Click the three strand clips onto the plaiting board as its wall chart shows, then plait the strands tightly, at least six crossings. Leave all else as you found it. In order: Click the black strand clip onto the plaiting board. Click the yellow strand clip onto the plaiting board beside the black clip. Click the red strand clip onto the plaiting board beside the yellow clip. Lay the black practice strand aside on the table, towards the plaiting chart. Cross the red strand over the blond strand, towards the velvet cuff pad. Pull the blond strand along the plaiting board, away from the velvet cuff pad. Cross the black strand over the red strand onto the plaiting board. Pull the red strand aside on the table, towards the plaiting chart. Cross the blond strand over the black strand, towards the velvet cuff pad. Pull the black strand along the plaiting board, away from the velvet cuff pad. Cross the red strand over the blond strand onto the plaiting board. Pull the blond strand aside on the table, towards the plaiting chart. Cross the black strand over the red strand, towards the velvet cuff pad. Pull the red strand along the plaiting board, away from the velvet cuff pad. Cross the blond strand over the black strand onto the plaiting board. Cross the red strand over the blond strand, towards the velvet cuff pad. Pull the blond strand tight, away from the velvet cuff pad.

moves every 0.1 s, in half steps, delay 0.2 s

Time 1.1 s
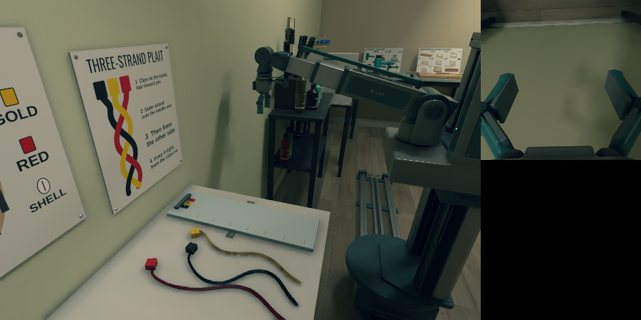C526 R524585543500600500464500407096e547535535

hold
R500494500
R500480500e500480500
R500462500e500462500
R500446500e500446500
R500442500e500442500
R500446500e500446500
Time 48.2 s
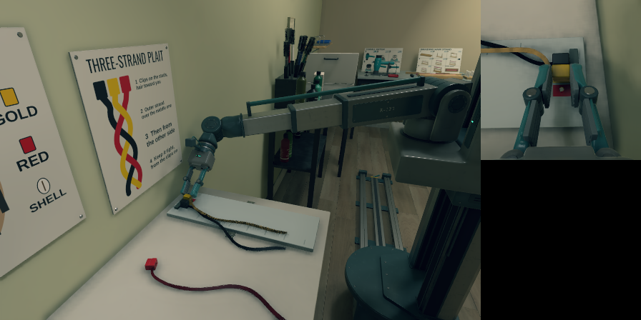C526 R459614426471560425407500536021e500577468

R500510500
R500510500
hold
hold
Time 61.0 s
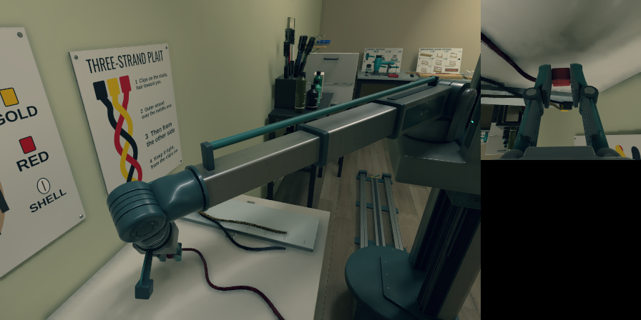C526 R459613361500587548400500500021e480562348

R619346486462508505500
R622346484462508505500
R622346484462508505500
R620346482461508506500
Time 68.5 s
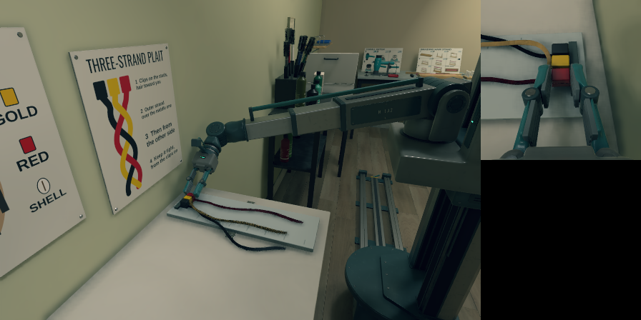C526 R460616429468551420407500537026e502583474

hold
R503496503
R506486510
R513464514
R523438514
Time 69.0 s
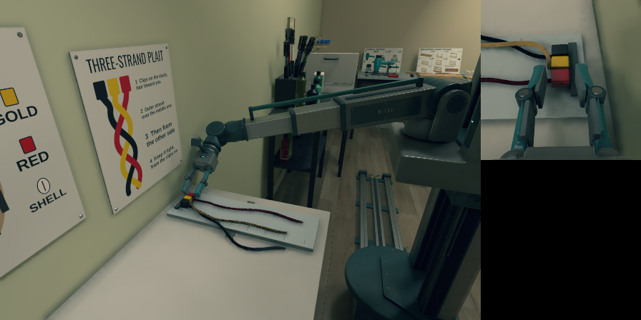C526 R460615429468551420407500537033e502583474

R543418495504490499500
R563412463514472495500
R578434431526446494497
R583472410541420494500
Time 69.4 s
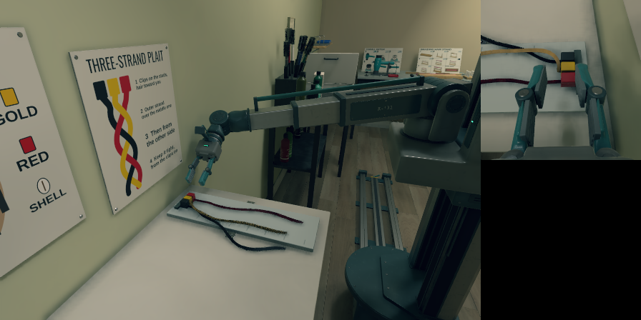C526 R463607431469551420407500536033e506575476

R583504402550402499500
R582518399555394504500
R582522399555392512496
R579522401552390522500
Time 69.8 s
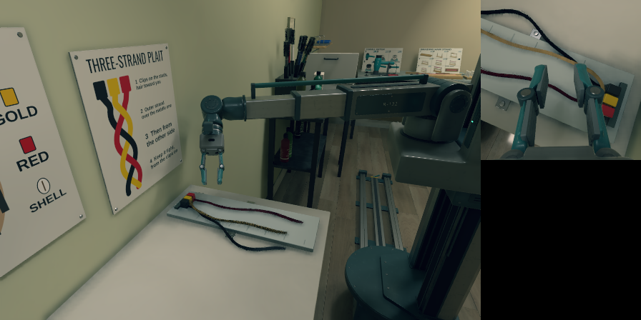C526 R479600415507571430401498488030e501560461

R578524400548390529500
R576522400542390538500
R574522399534392544496
R574522399527392548500
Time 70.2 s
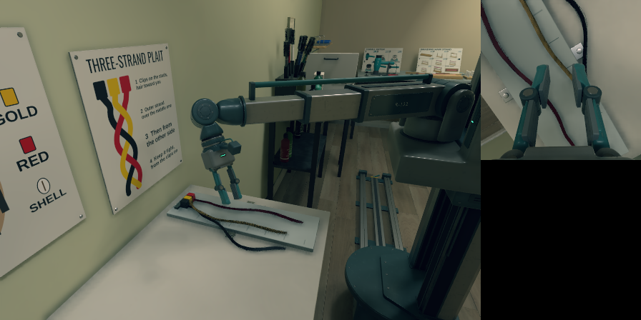C526 R493604398529590468428499430026e499554428

R568526404518398548500
R560534412511410544500
R544540435506432534500
R527542461501460521500
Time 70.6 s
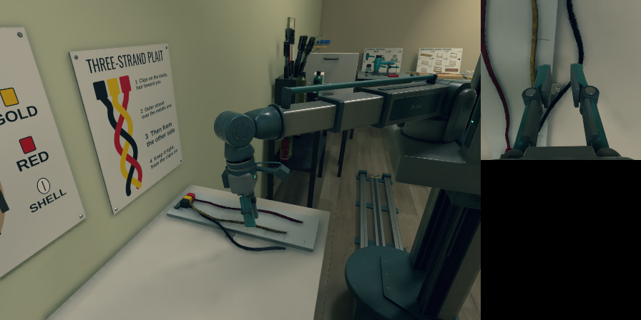C526 R505608381512599497484499401022e518552397

R510532484
hold
R500508500
R500502500500500500500
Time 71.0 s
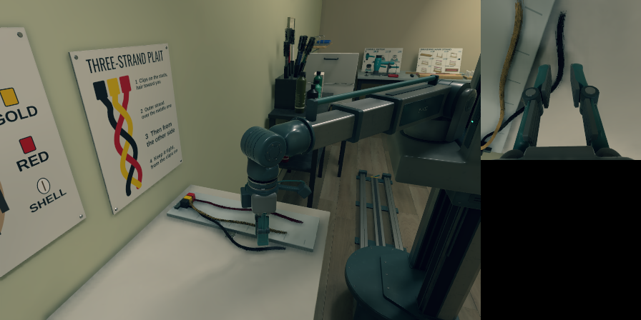C526 R510614375500600500508500400022e531557388

hold
hold
R507514498500496500500
R513530497500494500500
R513542499500494500500
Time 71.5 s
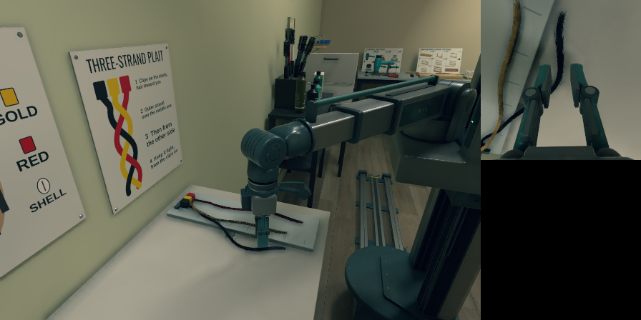C526 R510615375500600500508500400022e531558388

R506542500500496500478
R502530501
R500516500
hold
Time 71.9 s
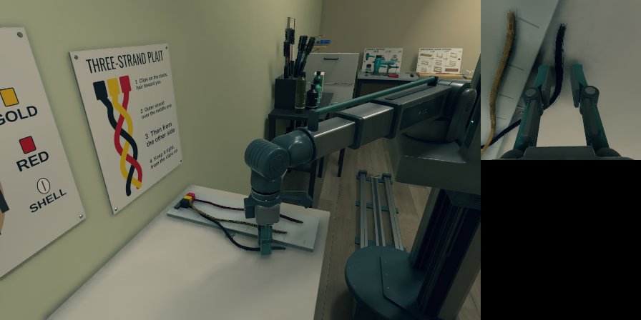C526 R512622374500600500512500401022e533563388

hold
hold
R500500500500502500500
R500498500500512500500
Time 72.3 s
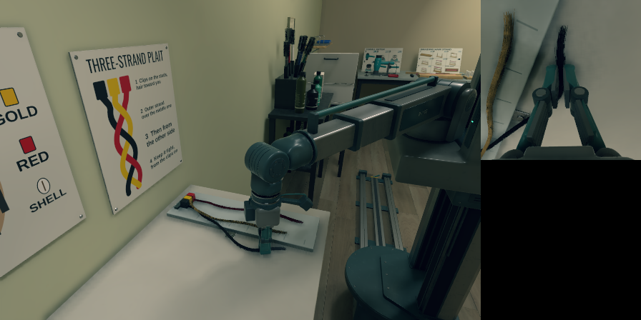C526 R512622374500600500512500401005e533564388

R500492500500528500500
R500484500500550500500
R501476498500572500500
R501472498500586500500
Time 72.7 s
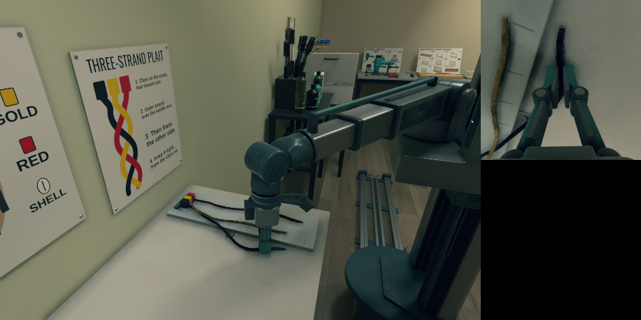C526 R512622374500600500502500400005e533564388

R499472496500590500500
R487474486500590500500
R466478473500588500500
R429486446500582500500
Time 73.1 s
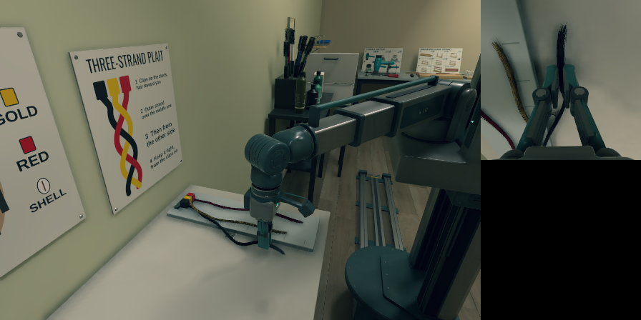C526 R512617374500600500454500411005e533560388

R396494423500576500500
R367498416500572500500
R351500420500572500500
R341500436499572502500
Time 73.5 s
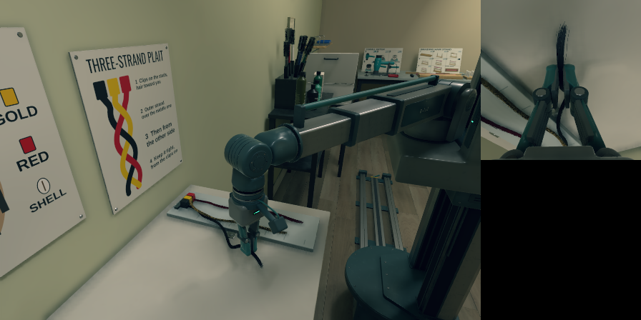C526 R499615364500600500418500443005e523558380

R335502451499574502500
R332504471499572502500
R338508489500570500500
R362518499500558500500
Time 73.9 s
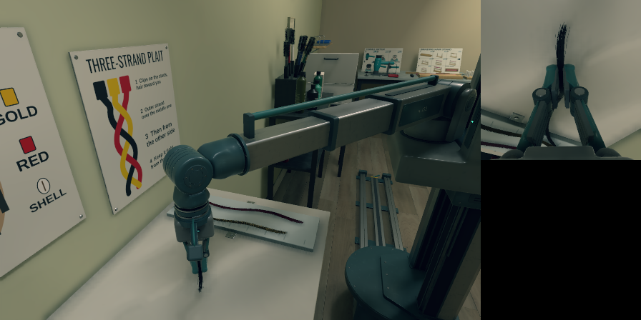C526 R476615354500600500403500478005e497558367

R392528503499544502500
R438534500499526502500
R471534501
R494524500
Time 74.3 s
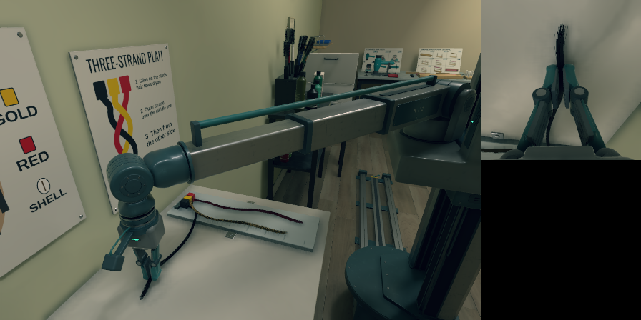C526 R449618352500600500401500516005e472560364

hold
hold
hold
R500500500500500500513
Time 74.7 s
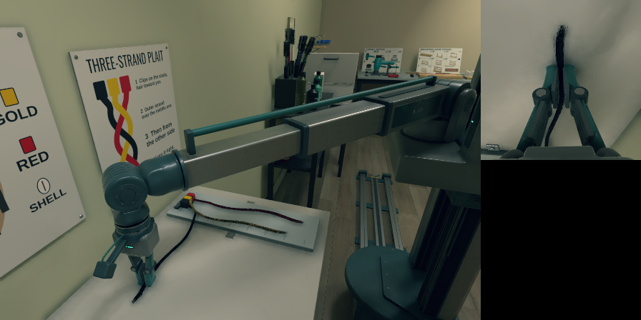C526 R447622352500600500402500519005e469564364

hold
R500498500
hold
hold
hold
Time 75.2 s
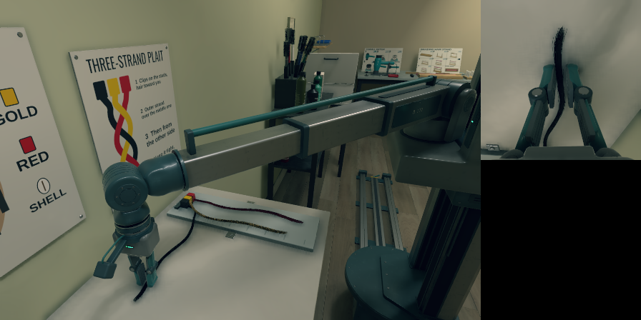C526 R447622352500600500402500519017e469564364

R500498500
R500488500
R502474501
R516454508500494500500
R536444520500486500503
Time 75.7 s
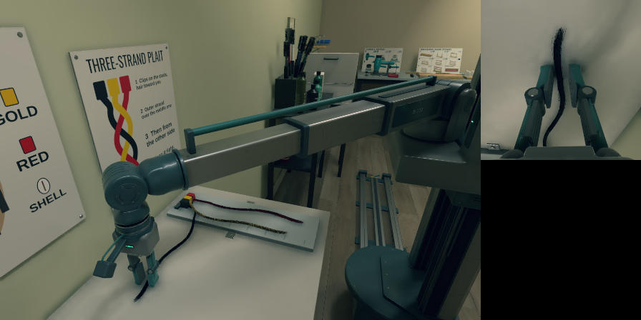C526 R447622352500600500402500519018e469564364

R572456539500472500500
R605478556500460500500
R629498569500450500500
R636502573500448500500
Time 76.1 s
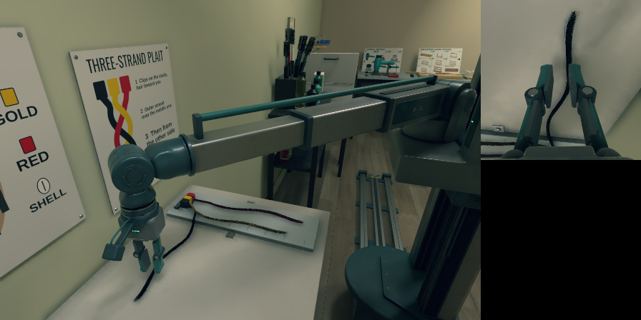C526 R452613355500600500401500512019e474557367

R636504574500446500500
R634504574501446498504
R634504572501446498500
R636504573501448498500
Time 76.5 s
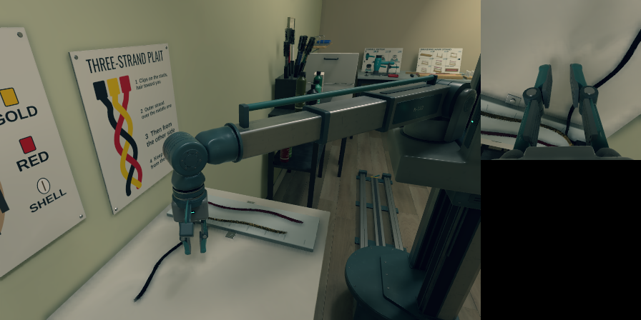C526 R475613368499600500402499482021e497556380

R636504573500448500500
R636504573500448500503
R636504573500448500500
R632504572501448498500
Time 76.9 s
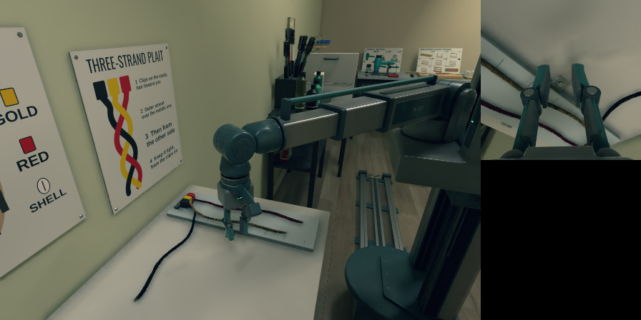C526 R498614380500600500412500452025e520557393

R621504567501452498500
R605504556501458498500
R578502541500468500500
R553502528500480500500
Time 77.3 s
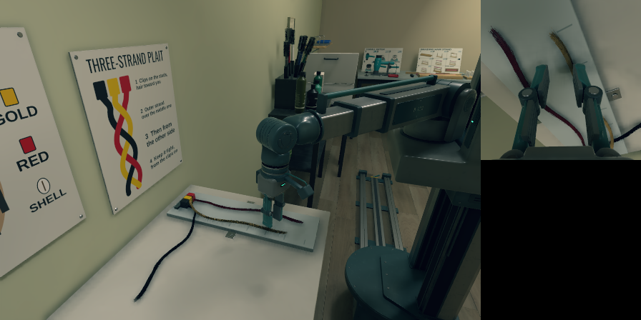C526 R521615393500600500431499427028e543558405

R527500515502490501500
R511500507502496499500
hold
R500500500
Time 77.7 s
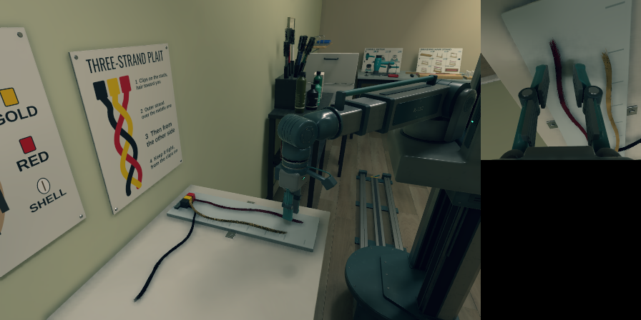C526 R532615399499600500443499418028e554558412

hold
R500502500500502500500
R503510497500508500500
R505518495500516500500
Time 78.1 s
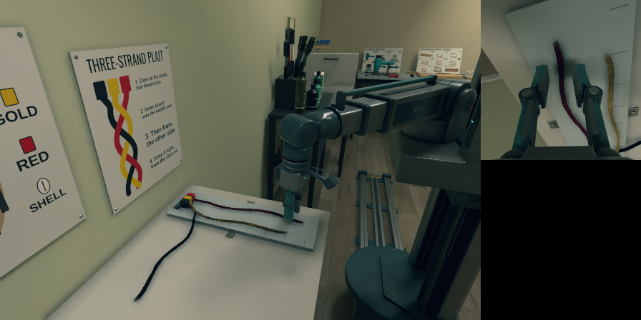C526 R532615399500600500444500417028e554558411

R508524494500518500500
R505524495500514500472
R503518497
hold
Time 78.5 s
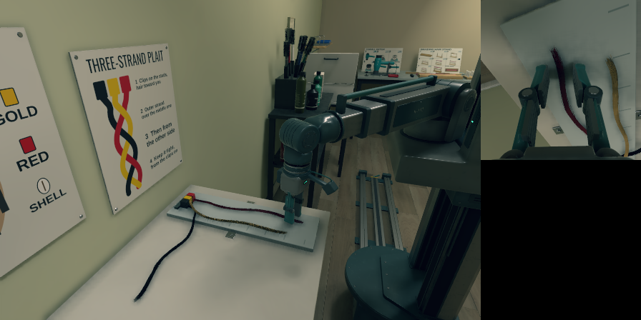C526 R533618398500600500437500422028e555560411

hold
hold
hold
hold
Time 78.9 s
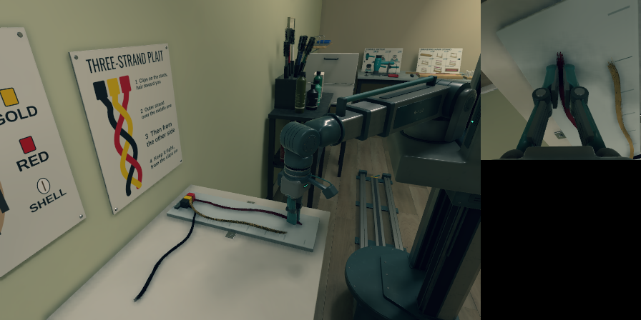C526 R533619398500600500436500424005e555562410

R499496502500488500500
R498490501500474500500
R495478497500450500500
R487468486500440500500
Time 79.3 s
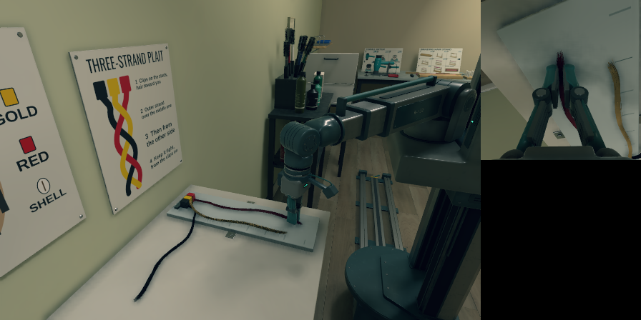C526 R533619398500600500438500421005e555562410

R469462453500464500500
R447460418500504500500
R424462385500540500500
R409466371500558500500
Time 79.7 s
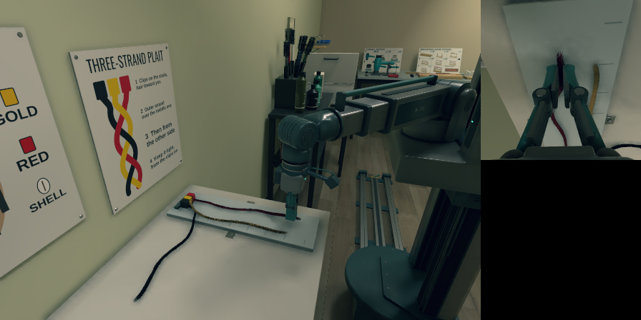C526 R530614394500600500461500408005e553558408

R393474371498568499500
R380486380498570499500
R367502391498572501500
R360514402499570502500
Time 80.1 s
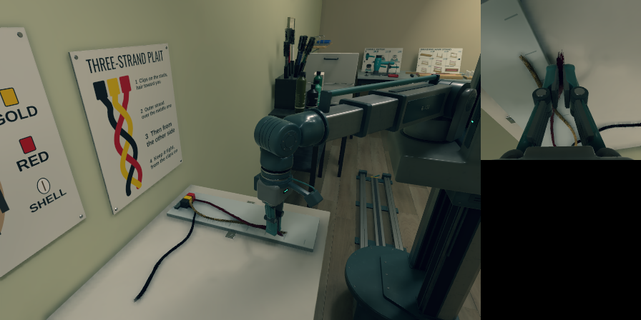C526 R514608373500600501432501426005e538552389

R356530417499568502500
R358542432500564500500
R379550450500554500500
R406554463499542502500
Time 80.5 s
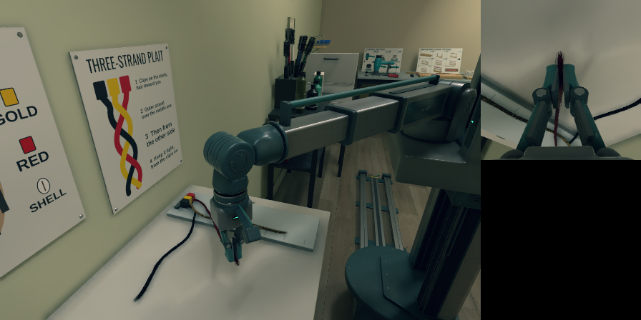C526 R490611356500600500408500460005e514554371

R445550480499524502500
R475540492499512502500
R494524498
hold
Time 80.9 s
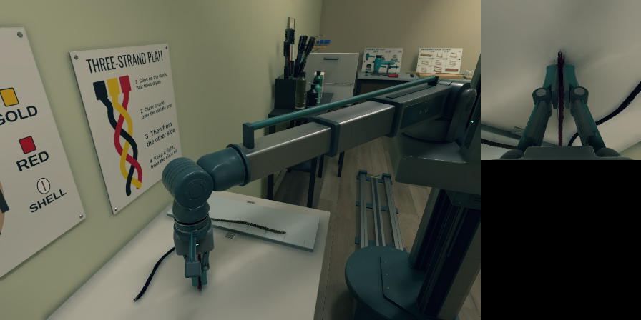C526 R475620350500600500402500482005e497562363

hold
hold
hold
hold
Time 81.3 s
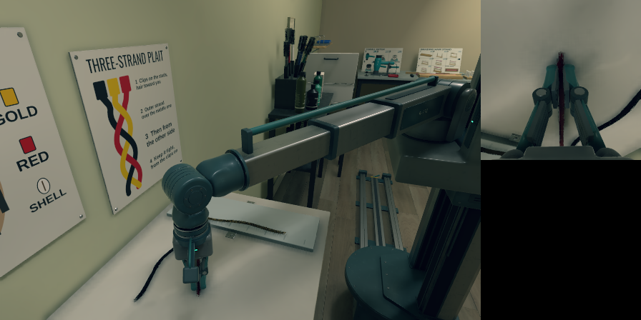C526 R475622350500600500401500483005e496564363

R500500500500500500513
hold
hold
hold
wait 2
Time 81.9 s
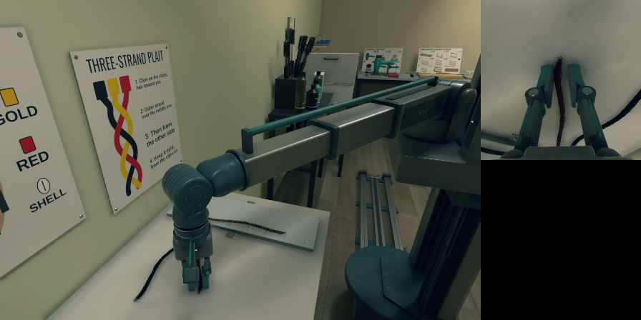C526 R475622349500600500401500483018e496564363

R500492500
R500480500
R509462506500494500500
R524448519500484500500
R551450542500468500504
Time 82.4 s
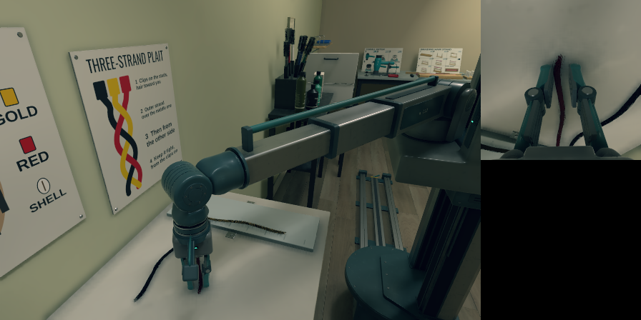C526 R475620350500600500401500483018e496563363

R581468569500448500500
R605492589500434500507
R617504599500426500500
R618506601500424500500
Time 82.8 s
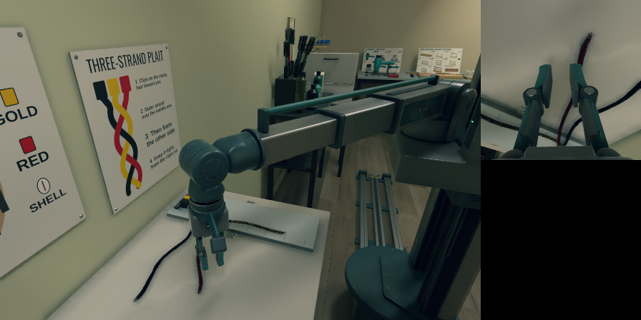C526 R485613358500600500407500463024e503556369

R619506599501424498500
R614506594501426498504
R604506585501434498500
R583506569500446500500
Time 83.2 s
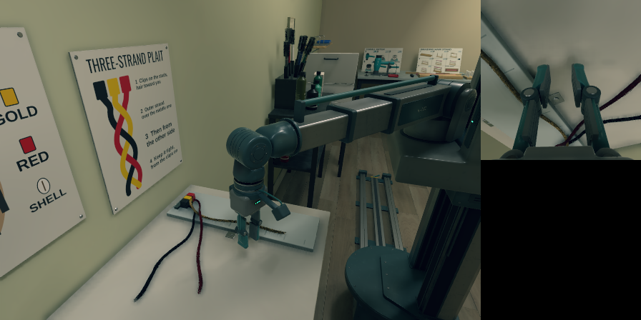C526 R505614375500600500433499426026e524557386

R559504550500462500500
R534502529502476501500
R515500514
hold
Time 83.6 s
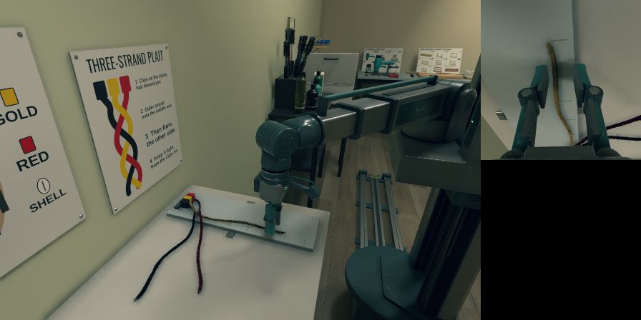C526 R519615387499600499459499409029e540558399

R502500501501500498500
hold
hold
R501502498500492500500
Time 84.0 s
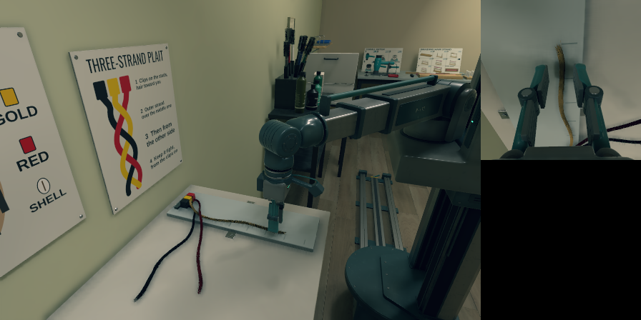C526 R520615388500600500462500408029e542558400

R501506498500482500500
R503512495500464500500
R503518495500456500500
R503522495500462500500
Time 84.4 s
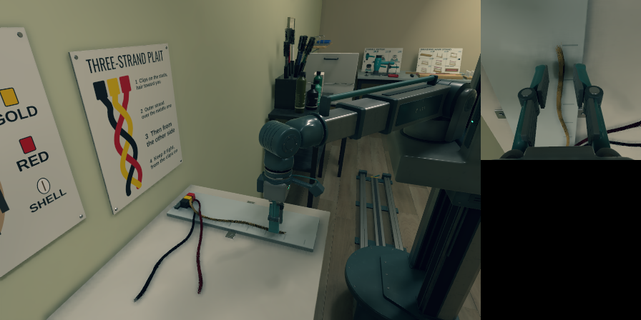C526 R520615387500600500467500405029e541558400

R501522496500480500471
R501516498
R500510500
hold
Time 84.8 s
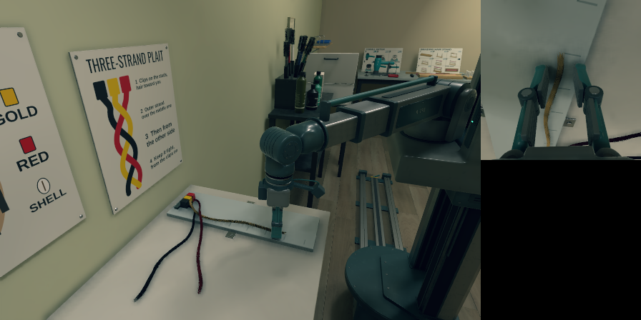C526 R520619387500600500486500401029e542561400

R499502502500500500500
R500502500
hold
hold
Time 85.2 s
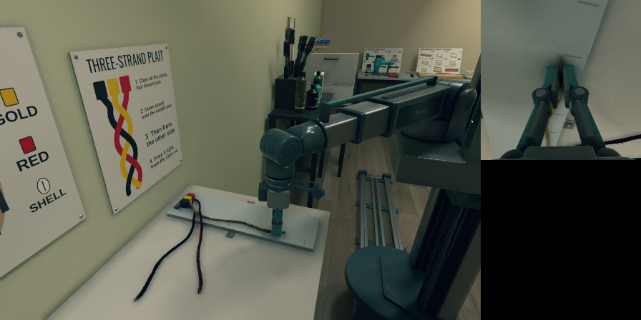C526 R521620387500600500486500401005e542562400

R500500500500502500500
R500496500500512500500
R502490501500526500500
R509478506500546500500
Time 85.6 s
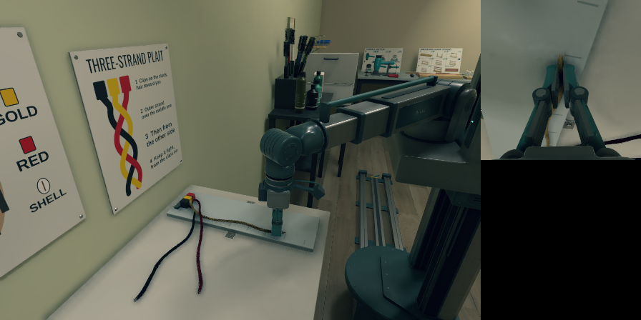C526 R521619387500600500486500401005e542562400

R520470520500556500500
R541476556500526500500
R559486598500484500500
R562496636500446500500
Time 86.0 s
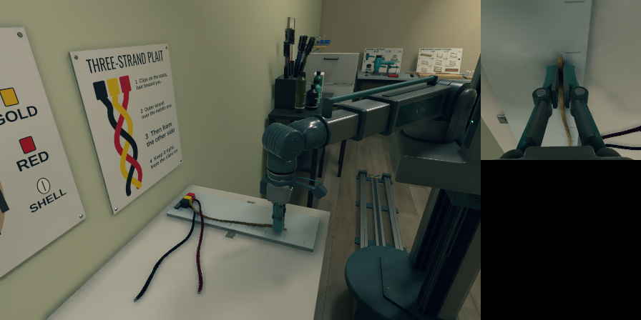C526 R522616389500600500461500408005e543559401

R550498658500432500500
R529500669500426500500
R507500673502424501500
R484500674502424501500
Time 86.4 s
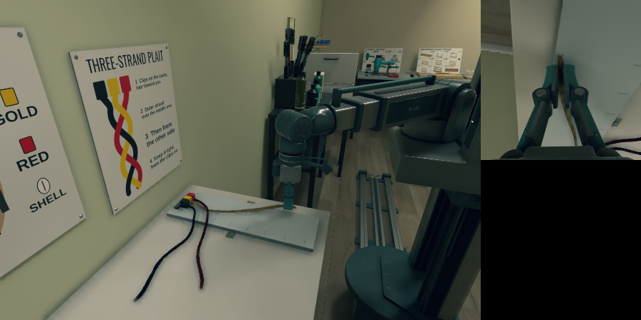C526 R532615412500600499488499401005e554558419

R465500673502424501500
R444502667502424501500
R425502660504424501500
R406500647504426501500
